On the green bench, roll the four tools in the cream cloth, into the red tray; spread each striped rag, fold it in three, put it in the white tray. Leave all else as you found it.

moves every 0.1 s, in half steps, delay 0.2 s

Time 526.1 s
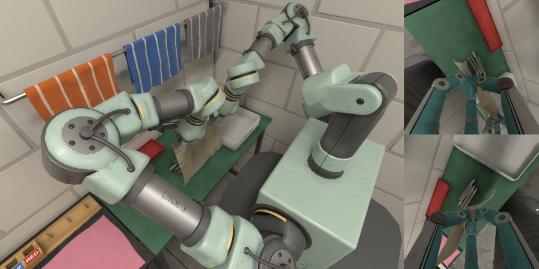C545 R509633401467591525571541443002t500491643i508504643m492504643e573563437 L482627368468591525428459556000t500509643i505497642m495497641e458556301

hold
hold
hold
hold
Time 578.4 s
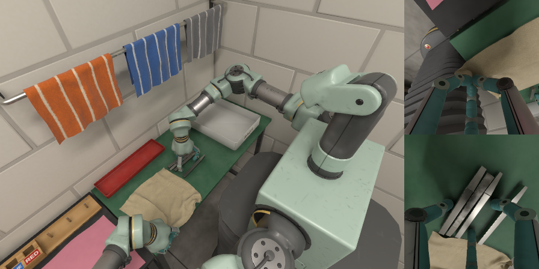C545 R476696402500600499574500433069t500457646i536521646m464521646e534610433 L469693318527593526423504564000t500509644i505497642m495497641e445611238

R502502501t500519495i477487492m522487492
R502504501t500525490i471483485m528484485
R502504501502500501500t500523490i479485488m521485488
Rt500524489i487485491m514485491
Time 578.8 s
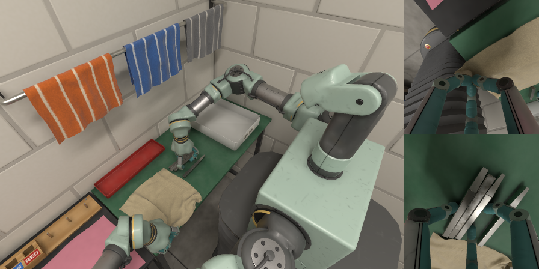C545 R476697402500600500574500433042t500465644i521515642m479515642e534611433 L469693318527593526423504564000t500509644i505497642m495497641e445611238

R504504502t500500496i512502492m488502492
R504506502t500497492i520506494m480506495
Rt500495493i522506494m477506495
Rt500494495i519504497m481504498
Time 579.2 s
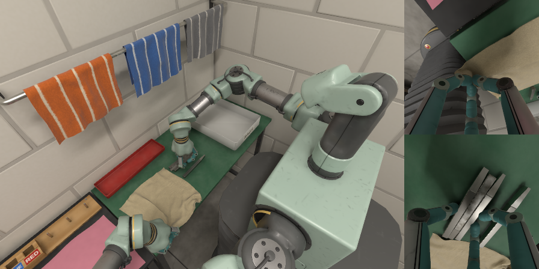C545 R476698402499600501574501433037t500465642i516516636m484516635e534611433 L469693318527593526423504564000t500509644i505497642m495497641e445611238

Rt500497500i507500501m494500501
R503498499t500502501i499498503m502498503
Rt500505500i495498504m505498504
Rm505498502
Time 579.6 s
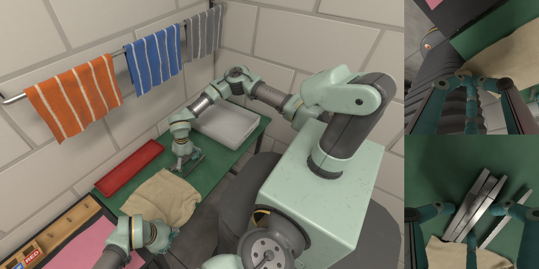C545 R476699402500600500574501433064t500461637i535520634m465519634e534612433 L469693318527593526423504564000t500509644i505497642m495497641e445611238

Rt500505497i492496498m508496497
Rt500505496
Rt500499501m501500500
Ri496497498
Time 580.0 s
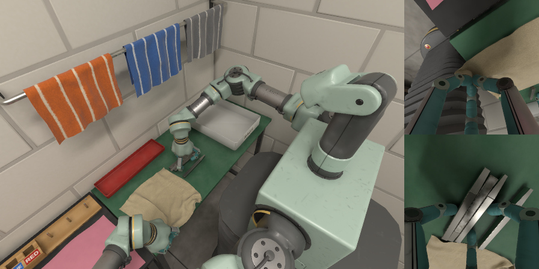C545 R476699402500600500574500433053t500465636i530518635m471517635e534612432 L469693318527593526423504564000t500509644i505497642m495497641e445611238

hold
hold
Rt500501500i495496499
hold
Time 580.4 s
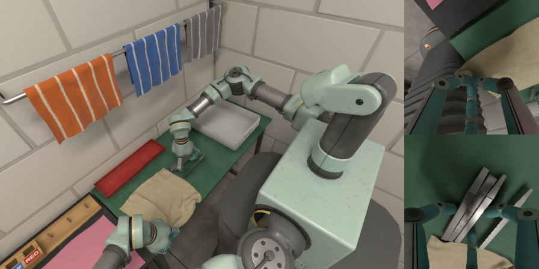C545 R476699402500600500574501433052t500463637i526516633m471518636e534612432 L469693318527593526423504564000t500509644i505497642m495497641e445611238

Rt500504497i499499499m501499499
Rt500507496i498498498m504497498
Rt500510495i495496497m507495497
Rt500510496i493494496m509494497
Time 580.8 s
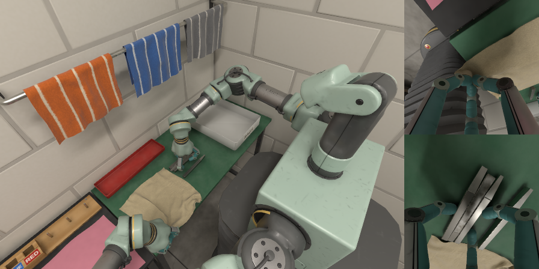C545 R476699402500600500574501433049t500464637i523515633m471517635e534612432 L469693318527593526423504564000t500509644i505497642m495497641e445611238

Rt500509496m507495497
Ri495493496m505495497
Ri496493497m503495498
Rm502495498
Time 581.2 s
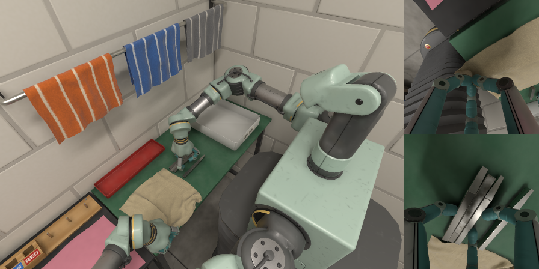C545 R476699402500600500574500433044t500465636i521515632m476516634e533612432 L469693318527593526423504564000t500509644i505497642m495497641e445611238

Ri497493497
hold
Ri498492497
Rm501495498
hold
hold
Rm501495499
Ri498492497
hold
Rm500495499
hold
Rt500510496i499491497
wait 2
Rm500494499
hold
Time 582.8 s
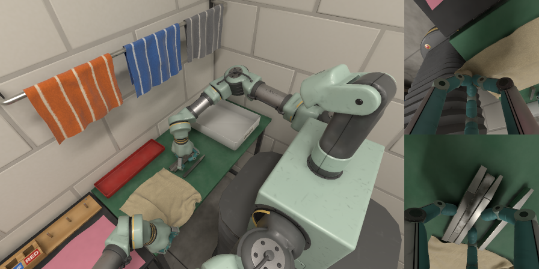C545 R476699402500600500574500433043t500464636i521514631m476515633e533612432 L469693318527593526423504564000t500509644i505497642m495497641e445611238

hold
Ri499492498m499494499
hold
hold
hold
hold
hold
hold
hold
hold
hold
hold
hold
hold
Ri499492497
hold
hold
hold
Rm499494499
hold
hold
hold
hold
hold
hold
hold
hold
hold
hold
hold
hold
hold
hold
Ri498492497
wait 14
R503492499
R503488499
R502482501m499494499
R502476501
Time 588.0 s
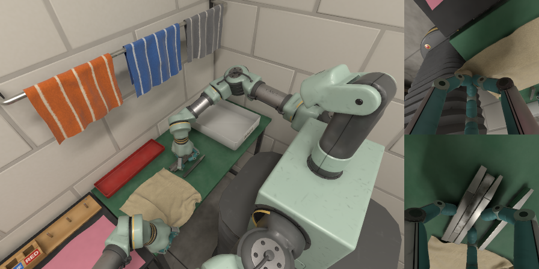C545 R476699402500600500574500433044t500464636i520514631m476515634e533612432 L469693318527593526423504564000t500509644i505497642m495497641e445611238

R504474502500500500500
R504474500
R503476499
R503480499
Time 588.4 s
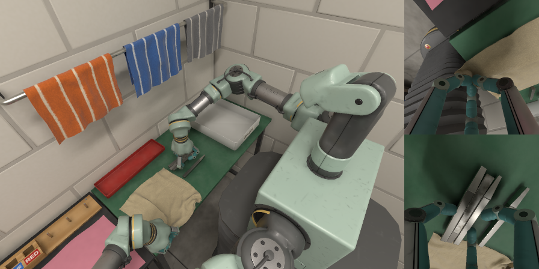C545 R476696402500600500574500433044t500464636i520514631m475514634e534610433 L469693318527593526423504564000t500509644i505497642m495497641e445611238

hold
hold
hold
hold
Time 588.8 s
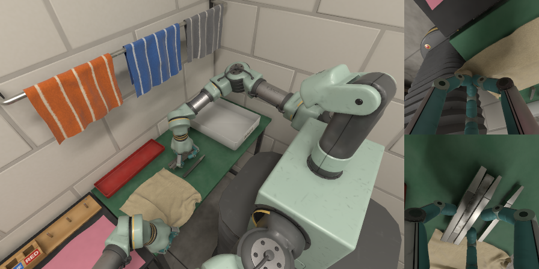C545 R476694402500600500574500433044t500464636i520514631m475514634e534609433 L469693318527593526423504564000t500509644i505497642m495497641e445611238

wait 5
R500492494
R497490488
R490488476
R487486469500498500500
R485484459500496500500
R484484456
